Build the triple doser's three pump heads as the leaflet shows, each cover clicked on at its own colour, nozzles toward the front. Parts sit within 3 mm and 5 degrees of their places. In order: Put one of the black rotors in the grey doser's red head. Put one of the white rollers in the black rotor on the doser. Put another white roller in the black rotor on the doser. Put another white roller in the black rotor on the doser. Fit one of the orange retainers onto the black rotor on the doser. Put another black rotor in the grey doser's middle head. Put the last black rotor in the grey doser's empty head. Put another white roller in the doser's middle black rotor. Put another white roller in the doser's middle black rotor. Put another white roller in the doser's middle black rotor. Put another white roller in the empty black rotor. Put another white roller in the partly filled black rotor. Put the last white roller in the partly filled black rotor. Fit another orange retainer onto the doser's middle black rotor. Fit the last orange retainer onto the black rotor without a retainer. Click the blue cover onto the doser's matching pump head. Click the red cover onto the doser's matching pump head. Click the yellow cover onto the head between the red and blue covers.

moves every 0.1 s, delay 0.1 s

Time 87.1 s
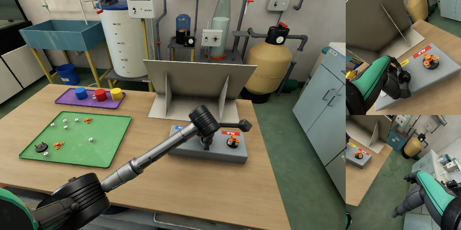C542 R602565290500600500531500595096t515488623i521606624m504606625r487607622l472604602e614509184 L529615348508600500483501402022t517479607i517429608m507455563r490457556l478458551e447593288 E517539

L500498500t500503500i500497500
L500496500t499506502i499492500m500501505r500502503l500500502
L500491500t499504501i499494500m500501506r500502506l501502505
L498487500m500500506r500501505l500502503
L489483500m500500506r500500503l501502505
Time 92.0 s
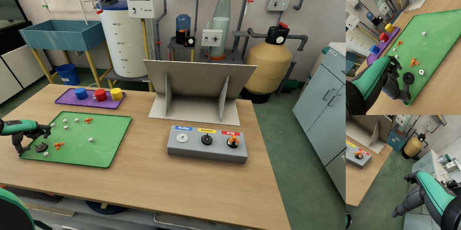C542 R602565290500600500531500595096t515488623i521606624m504606625r487607622l472604602e614509184 L369623353500600500449500414031t516485608i516421608m506456574r490459565l479461560e384571257 E517539

L500509499
hold
L500500500
hold
L500500500t500498498i500503499
L500501500t501496498i501505499
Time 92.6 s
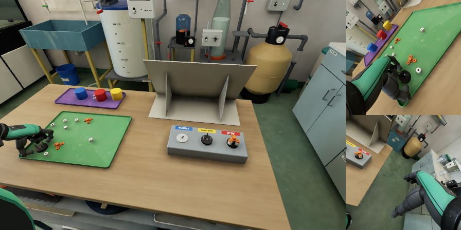C542 R602565290500600500531500595096t515488623i521606624m504606625r487607622l472604602e614509184 L369627353500600500449500414031t516485608i516421608m506456574r490459565l479461560e385573257 E517539

L500502500500499500500
Lt501495500i501505500
Lt500496500i500505500
Li500505500
Lt500498500i500505500
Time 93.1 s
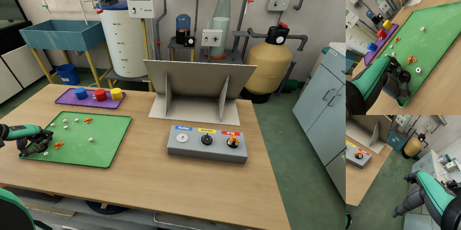C542 R602565290500600500531500595096t515488623i521606624m504606625r487607622l472604602e614509184 L369628353500600500450500413021t517479606i517429608m506456574r490459565l479461560e385573257 E517539

Lt500498500i500505500
Lt501497500i501505500
L501495500t501497500i501505500
L503489500t501496500i501505500
L512484500t500496500i500505500
